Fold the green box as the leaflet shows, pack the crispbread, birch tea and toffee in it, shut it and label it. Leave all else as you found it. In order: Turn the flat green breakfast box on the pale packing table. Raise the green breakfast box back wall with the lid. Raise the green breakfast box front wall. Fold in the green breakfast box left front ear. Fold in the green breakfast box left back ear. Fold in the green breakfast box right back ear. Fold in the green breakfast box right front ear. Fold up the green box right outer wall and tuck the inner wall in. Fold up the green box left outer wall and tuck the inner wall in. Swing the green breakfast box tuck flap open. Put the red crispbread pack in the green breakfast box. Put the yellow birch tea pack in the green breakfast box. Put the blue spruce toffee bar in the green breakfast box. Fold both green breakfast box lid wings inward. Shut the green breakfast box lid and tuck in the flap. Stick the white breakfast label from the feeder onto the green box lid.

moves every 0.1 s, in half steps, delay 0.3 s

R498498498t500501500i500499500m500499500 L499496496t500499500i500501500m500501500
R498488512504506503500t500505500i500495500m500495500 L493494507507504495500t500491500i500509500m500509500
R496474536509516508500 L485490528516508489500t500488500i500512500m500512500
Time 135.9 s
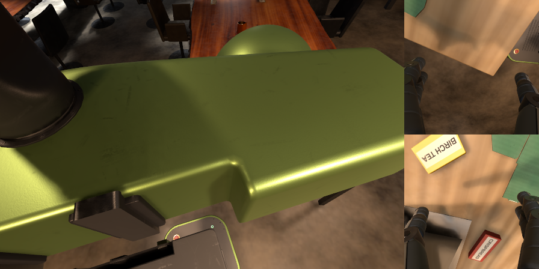C556 R547731417500600500475500597126t500425646i512574647m488574647e525650352 L420731403500600500525500403126t500575645i512426647m488426647e411636342

R492460558514528513500t500504500i500496500m500496500 L476488545525514482500t500489500i500511500m500511500
R490452569517534517500t500504500i500496500m500496500 L472482558532516479500t500489500i500511500m500511500
R490448571517538521500t500504500i500496500m500496500 L470480560536518478500t500489500i500511500m500511500
R488446569517538521500t500504500i500496500m500496500 L470478560538520480500t500489500i500511500m500511500
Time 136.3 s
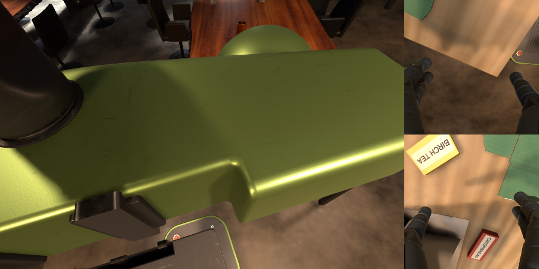C556 R546728422497600504482496598121t500430646i512568647m488568647e526648355 L419730407505600507522506403109t500564646i512438647m488438647e409637341

R487446567516538523500t500504500i500496500m500496500 L470476558539520482500t500489500i500511500m500511500
R487446563514538523500t500504500i500496500m500496500 L472474556539520482500t500489500i500511500m500511500
R489446563514538525500t500504499i500497499m500497499 L475474555539518484500t500489500i500511500m500511500
R487444565514536527500t500504499i500497499m500497499 L475476551541518485500t500489500i500511500m500511500
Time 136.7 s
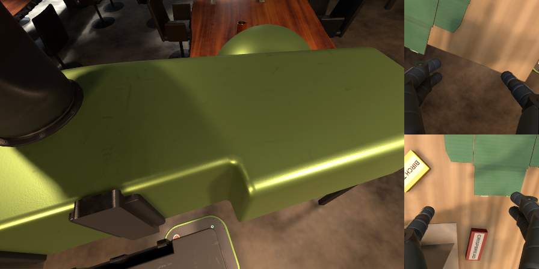C556 R544719435487598515505485599110t500436646i512563647m488563647e530642362 L414727418519595526513524404082t500550646i512451647m488451647e404640339

R487444565512536526500t500504500i500496500m500496500 L476476549543516487500t500489500i500512500m500512500
R487442567512536526500t500506500i500495500m500495500 L474476546542516489500t500488500i500512500m500512500
R486440569514536527500t500506500i500495500m500495500 L474472544544514489500t500498499i500501499m500501499
R486440573514536527500t500505500i500495500m500495500 L473474542544514491500t500491498i500507499m500507499
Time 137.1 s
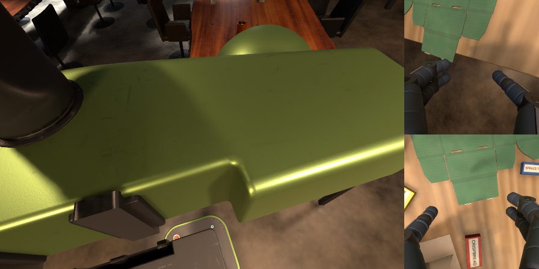C556 R542711446478594526529480594101t500441645i512558646m488558646e534636367 L411723428531584544506545411055t500537646i512464647m488464647e400642336

R485440575514536527500t500505500i500495500m500495500 L473472538546514491500t500495500i500505500m500505500
R485438575514536527500t500506500i500495500m500495500 L474470536546512493500i500505500m500505500
R484440572514536527500t500505500i500495500m500495500 L476470533546512493500t500497500i500503500m500503500
R484440570514538525500t500505500i500495500m500495500 L479468531545510495500t500487496i500510498m500510498
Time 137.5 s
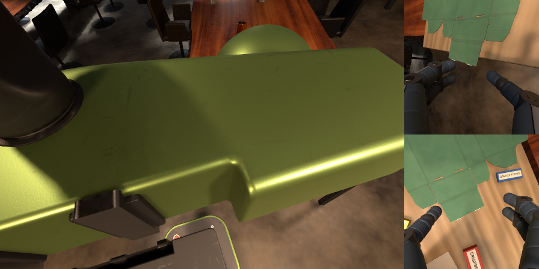C556 R540701460471588539551480584088t500447645i512552647m488552647e538629372 L407718436540569561502566425038t500527645i512472646m488472646e397644333

R485442566512538524500t500505500i500495500m500495500 L479466527545508495500t500500501i500501500m500501500
R484444560510538526500t500505500i500495500m500495500 L482466523545508495500t500504501
R485446554508536526500t500505500i500495500m500495500 L484462522547506496500
R486450548506534525500t500505500i500495500m500495500 L487460520547506498500
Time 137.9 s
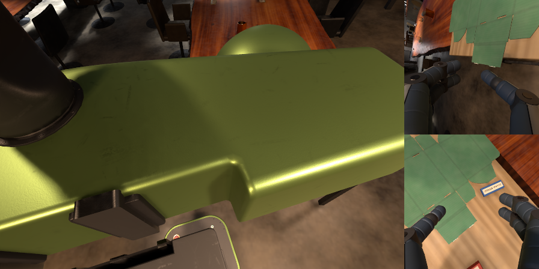C556 R538693471468581550568483571077t500453645i512547646m488547646e540623376 L404713442546552572500581442024t500520644i512478646m488478646e395646330

R490460537505526519500t500505500i500495500m500495500 L487458516547504500500
R493476519504516513500t500505500i500495500m500495500 L488456512546500502500
Rt500505500i500495500m500495500 L488454510546498502500
Rt500505500i500495500m500495500 L491456507544498501500
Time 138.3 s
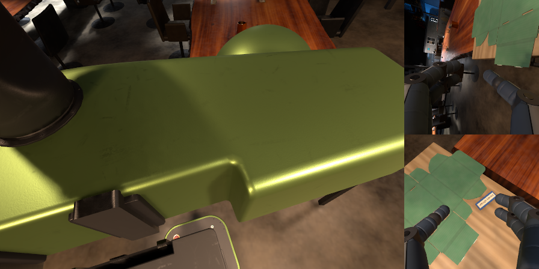C556 R536684482468574560583491555066t500459645i512541646m488541646e540620378 L401707447550530581500594465034t500526645i512476646m488476646e393648327

Rt500505500i500495500m500495500 L491464505536498502500
Rt500505500i500495500m500495500
Rt500505500i500495500m500495500
Rt500505500i500495500m500495500
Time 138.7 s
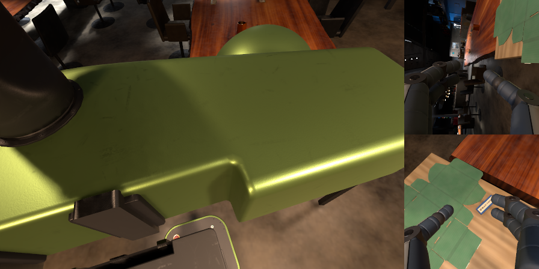C556 R536682484469572562586494551054t500465645i512536646m488536646e541619378 L400699449550509586499600491034t500527645i512475646m488475646e393651322

Rt500505500i500495500m500495500
Rt500505500i500495500m500495500
Rt500505500i500495500m500495500
Rt500505500i500495500m500495500
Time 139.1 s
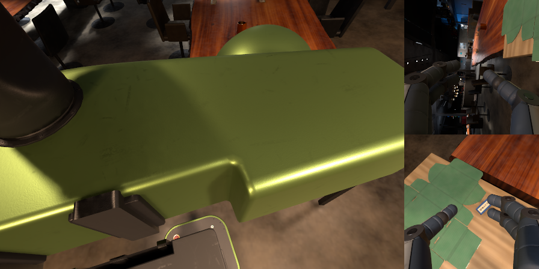C556 R536682484469572562586494551041t500472645i512529647m488529647e541619378 L399697449549504587498600497034t500527645i512475646m488475646e394652321

Rt500505500i500495500m500495500
Rt500505500i500495500m500495500 L499496494
Rt500505500i500495500m500495500
Rt500505500i500495500m500495500
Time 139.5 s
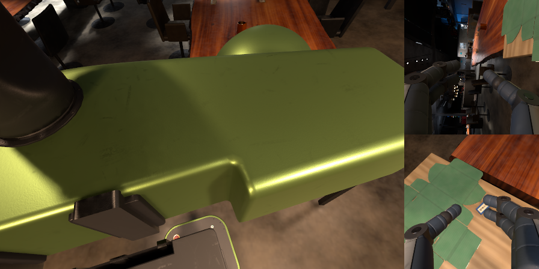C556 R536682484469572562586494551029t500478645i512524647m488524647e541619378 L399697449549504587498600497034t500527645i512475646m488475646e394652321

Rt500505500i500495500m500495500
Rt500505500i500495500m500495500
Rt500505500i500495500m500495500
Rt500505500i500495500m500495500
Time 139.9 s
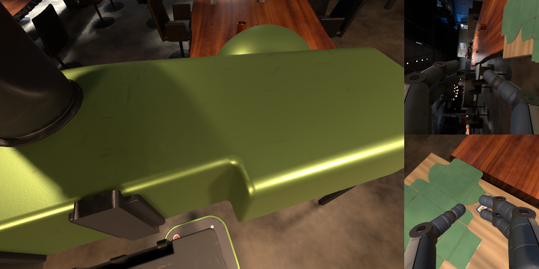C556 R536682484469572562586494551018t500483645i512518647m488518647e541619378 L399697449549504587498600497034t500527645i512475646m488475646e394653320

Rt500505500i500495500m500495500
Rt500505500i500495500m500495500
R497498493t500505500i500495500m500495500 L499500496
R497506493i500495500m500495500e499500504 L499506496e497504506
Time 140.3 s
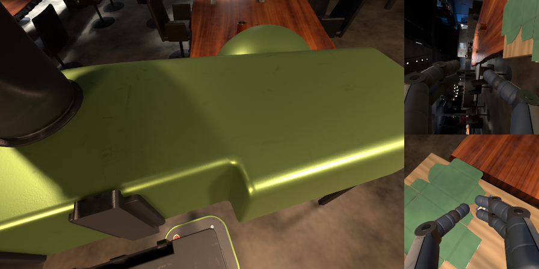C556 R536682484469572562586494551007t500489645i512513647m488513647e541619378 L399697449549504587498600497034t500527645i512475646m488475646e394653320

R497516493t500501500i500497500m500497500e499512506 L499518496e499516506
R499528494t500506497i500495498m500495498e499526506 L498530498e499530506
R499540496t500514493i500489495m500489495e501534506 L498542498e499540508
R499552496t500521488i500484492m500484492e500534510 L498552498e496544510
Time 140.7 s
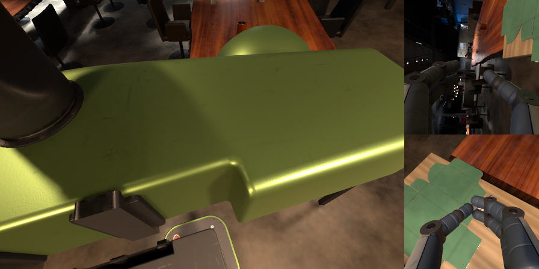C556 R536683484469572562586494551000t500494645i512507647m488507647e541619378 L399698449549504587498600497034t500527645i512475646m488475646e394653320

R497558495t500514492i500489494m500489494e502528512 L498560498e496544512
R497556495t500507497i500494498m500494498e502530512 L498558498e496544510
R497550495t500499500i500499500m500499500e501538508 L498552498e499546508
R497548493t500498500i500501500m500501500e499544504 L498548498e499550506
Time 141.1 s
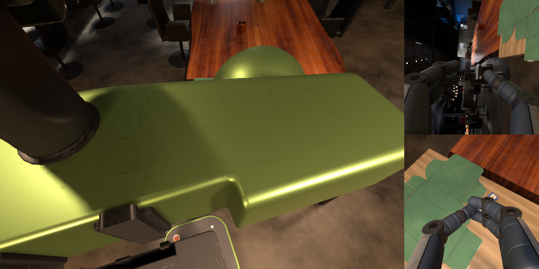C556 R536691484469572562586494551000t500500643i512504645m488504645e541625379 L399706449549504587498600497034t500527645i512475646m488475646e394659320

R497548493t500499500e499546504 L499550496e499550506
R497546493e499548504 L499550496e499550506
R497548493e499546504 L499550496e499548506
R497546493e499544504 L498548498e499548506
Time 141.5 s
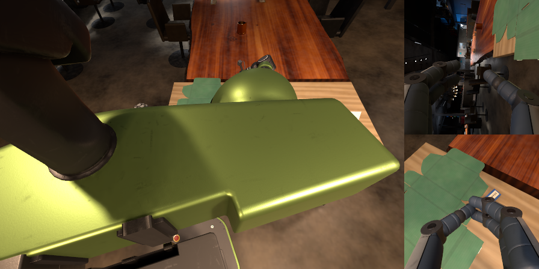C556 R536702484468572562586494551000t500497644i512505646m488505646e541634379 L399716449549504587498600497034t500527645i512475646m488475646e393670321

R497546493i500499500m500499500e499546504 L500548498e499548506
R499548494e499544504 L500550498e499548508
R499548494e499546504 L500548498e499548506
R499548494t500501500e499542506 L498550498e499548506
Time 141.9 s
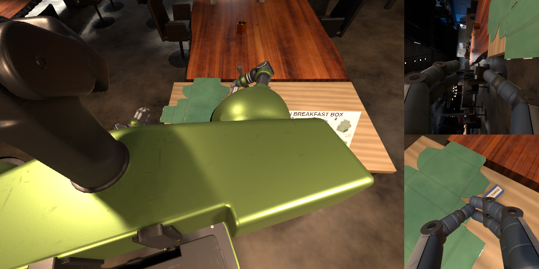C556 R536710484468572562586494551000t500497644i512505646m488505646e541643379 L399725449549504587498600497034t500527645i512475646m488475646e393678321

R497546495e499546504 L498548498e499548506
R497546495i500499500m500499500e499546504 L498550498e499548506
R497546495e499548504 L498548498e499550506
R497550493t500501500e499548504 L499550496e499550506
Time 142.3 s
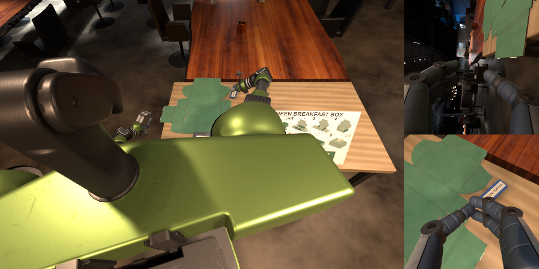C556 R536719484468572562586494551000t500497644i512505646m488505646e541652380 L399734449549504587498600497034t500527645i512475646m488475646e393687321

R497548493e500548502 L499548496e499550504
R497548493e499544504 L499550496e499548506
R499544496e499546504 L498548498e499548506
R499546496e499548504 L498550498e499550506
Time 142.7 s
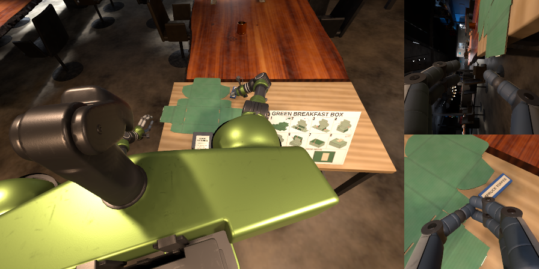C556 R536728484468572562586494551000t500497644i512505646m488505646e541661379 L399743449549504587498600497034t500527645i512475646m488475646e393696321

R499544496e498558500 L498546498e499552504
R497536493e497564495 L500538498e500552500
R497526493e496548497 L500526498e500538502
Re498524500 L501514496e499520504
